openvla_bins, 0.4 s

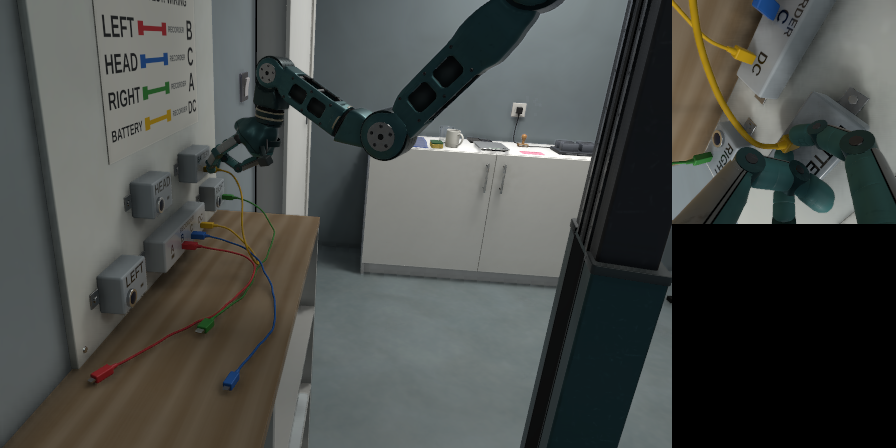R -257 -116 1084, -78 57 24, -62 -75 -24, 22, tips 0 29 106, 12 7 148, -12 7 148. Base. Camera 455, 6 -94 -35

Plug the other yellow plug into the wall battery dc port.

128 128 128 128 128 128 57 128 128 128 145 138 133 111 138 133 128 128 128
